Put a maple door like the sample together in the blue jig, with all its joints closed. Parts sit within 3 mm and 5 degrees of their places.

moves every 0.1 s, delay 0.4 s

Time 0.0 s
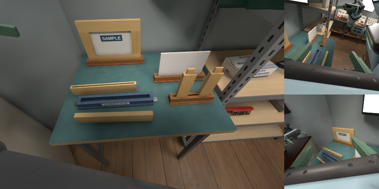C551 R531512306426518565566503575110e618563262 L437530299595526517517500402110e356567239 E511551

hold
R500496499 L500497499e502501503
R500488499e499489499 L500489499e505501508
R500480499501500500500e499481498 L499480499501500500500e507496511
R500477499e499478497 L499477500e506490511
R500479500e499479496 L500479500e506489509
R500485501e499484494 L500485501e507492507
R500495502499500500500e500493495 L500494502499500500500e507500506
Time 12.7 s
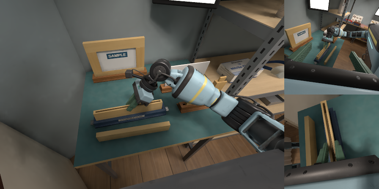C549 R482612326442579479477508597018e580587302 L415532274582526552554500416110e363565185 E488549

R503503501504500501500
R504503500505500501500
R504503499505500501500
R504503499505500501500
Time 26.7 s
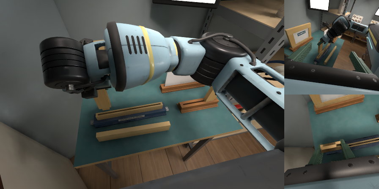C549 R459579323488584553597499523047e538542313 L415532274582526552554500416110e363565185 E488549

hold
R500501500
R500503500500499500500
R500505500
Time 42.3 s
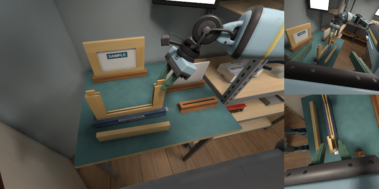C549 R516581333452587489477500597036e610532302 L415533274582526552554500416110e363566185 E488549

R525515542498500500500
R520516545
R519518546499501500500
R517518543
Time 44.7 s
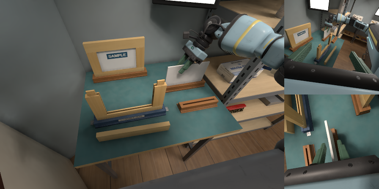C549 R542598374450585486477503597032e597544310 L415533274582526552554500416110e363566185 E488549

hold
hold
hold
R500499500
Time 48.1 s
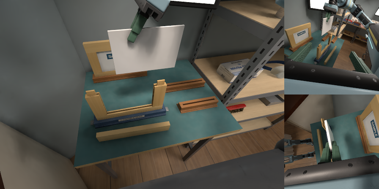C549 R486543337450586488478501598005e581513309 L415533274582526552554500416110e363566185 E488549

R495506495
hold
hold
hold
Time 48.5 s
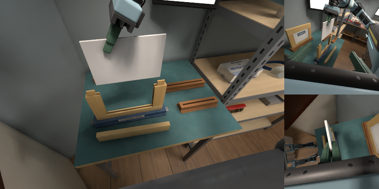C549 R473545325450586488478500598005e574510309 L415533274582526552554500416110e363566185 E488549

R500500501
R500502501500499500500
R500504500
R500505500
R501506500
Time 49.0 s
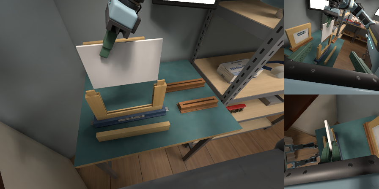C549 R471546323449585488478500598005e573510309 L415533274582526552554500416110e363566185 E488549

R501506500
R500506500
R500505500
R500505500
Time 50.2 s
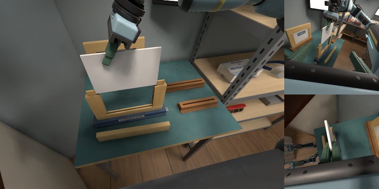C549 R471553324449585488477500597005e574513310 L415533274582526552554500416110e363566185 E488549

R500502500
hold
hold
hold
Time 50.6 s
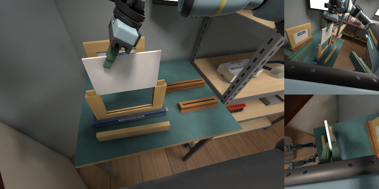C549 R472555324449585488477500597005e574514311 L415533274582526552554500416110e363566185 E488549

R500506500
R500513500
R500521500
R500525500e503508502
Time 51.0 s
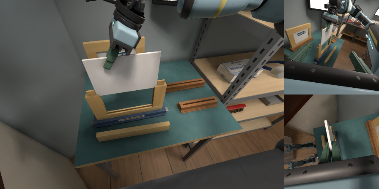C549 R472556324449585488477500597005e574515311 L415533274582526552554500416110e363566185 E488549

R501528500e501507502
R501527500e501510503
R500528500
R500528500
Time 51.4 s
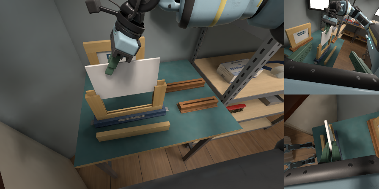C549 R471563323449585488477500597005e574517311 L415533274582526552554500416110e363566185 E488549

R500526500
R501524500
R500520500
R500514500
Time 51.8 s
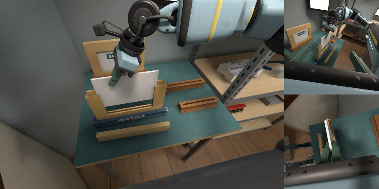C549 R472575323449585488477500597005e575521313 L415533274582526552554500416110e363565185 E488549

R500511500
R501509499
R501508500
R500507500
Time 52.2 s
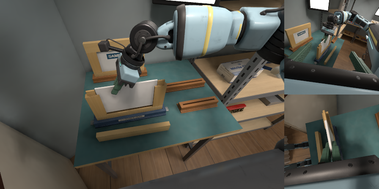C549 R472585323449585488477500597005e574527314 L415533274582526552554500416110e363566185 E488549

hold
R500503500
hold
hold
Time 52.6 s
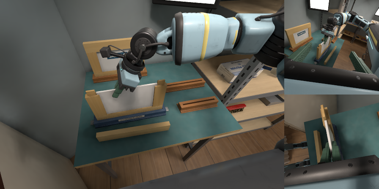C549 R472588323449585488477500597005e574529314 L415533274582526552554500416110e363566185 E488549

R500500500
hold
hold
hold
R500500500500500500518
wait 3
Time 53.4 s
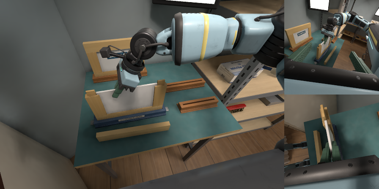C549 R472588323449585488477500597005e574529315 L415533274582526552554500416110e363566185 E488549

R501497500
R503490500
R505481500
R508472499
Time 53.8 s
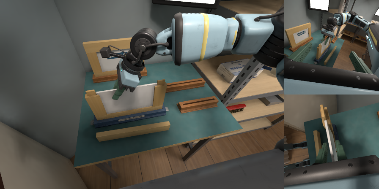C549 R472588323449585488477500597023e574529315 L415533274582526552554500416110e363566185 E488549

R512469493500500500522
R517477481500501501500
R521493472
R523512469500501501500e527496491
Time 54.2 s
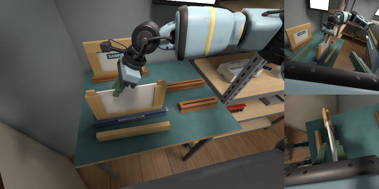C549 R473584323449585488477500597023e576527314 L415533274582526552554500416110e363566185 E488549

R522529472499502501500
R518539479
R515545486499501501500
R512548491
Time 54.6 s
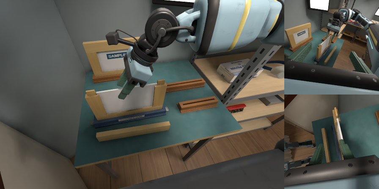C549 R481576315448585489478500598045e584522311 L415533274582526552554500416110e363565185 E488549

R509547493500501500500e504518502
R506541495500501500500e499516503
R503534496e498515503
R502526497e497513503
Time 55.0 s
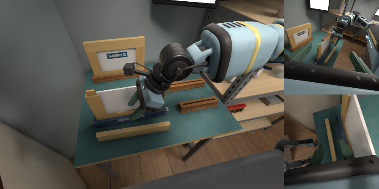C549 R489593306447584489480501598045e593527309 L415532274582526552554500416110e363565185 E488549

R500512500e499506501
R500508500500500500500e499505501
hold
hold
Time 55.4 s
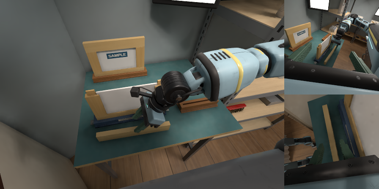C549 R491609304447584489481501598045e593535311 L415533274582526552554499416110e363566185 E488549

hold
R499506499
R497513499
R496518499
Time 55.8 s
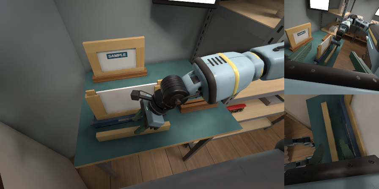C549 R491612304446584489481501598045e592537311 L415532274582526552554500416110e363565185 E488549

R495519499
R496517499
R497513500
R499507500
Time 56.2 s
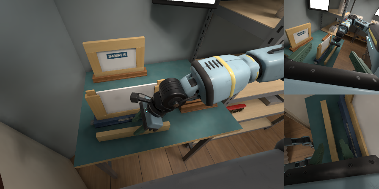C549 R490616304446584489481501598045e591539312 L415532274582526552554500416110e362565185 E488549

hold
R500500500
R500499500500500500460
R500499500500500500460
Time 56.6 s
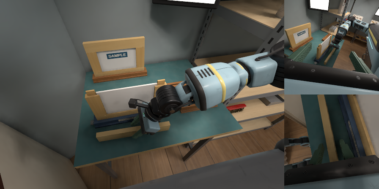C549 R489622303446584489481501598045e588543313 L415532274582526552554500416110e363565185 E488549

R500500500500500500460
R500500500500500500470
hold
hold
R500499500
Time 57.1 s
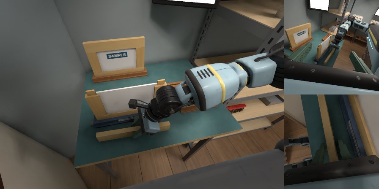C549 R489623303446584489481501598030e588544313 L415532274582526552554500416110e363565185 E488549

R500494500
R500486500e500489499
R500480500
R500477500
R500481500
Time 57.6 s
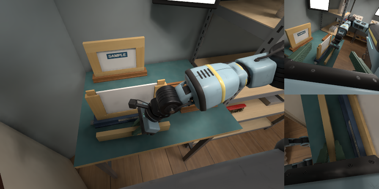C549 R489623303446584489481501598018e588544313 L415532274582526552554500416110e363565185 E488549

R500485500
R500493500
hold
hold
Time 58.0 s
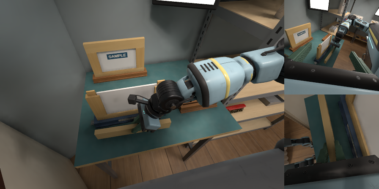C549 R489616303446584489481501598018e589540312 L415533274582526552554500416110e363566185 E488549

hold
R499490500
R499479502
R498467505e503482497
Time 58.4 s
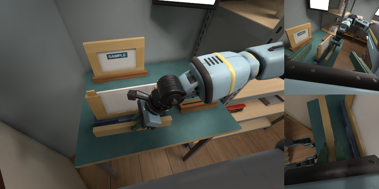C549 R489612304446584489481501598018e590538312 L415533274582526552554500416110e363566185 E488549

R498459506500499500500e503480496
R497452507500499501500e504479495
R497451509e504481494
R496451510500499501500e502482495
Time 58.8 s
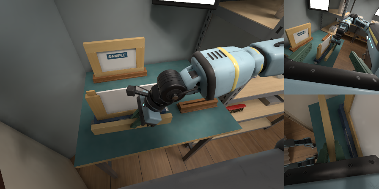C549 R488606304446584489481501598018e591535312 L415533274582526552554500416110e363566185 E488549

R496452512e500484496
R495456518499499501500e497488498
R495462526499499502500e493492500
R495477531500499501500
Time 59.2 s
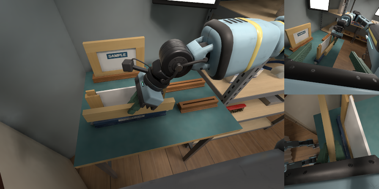C549 R487585308446583489480500598018e593526309 L415532274582526552554500416110e362566185 E488549

R496490532500499501500
R497501524
R498507514
R499505506
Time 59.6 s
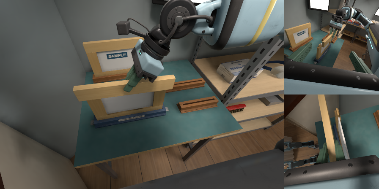C549 R485567317445582487478501598018e591520308 L415533274582526552554500416110e363565185 E488549

hold
hold
hold
hold
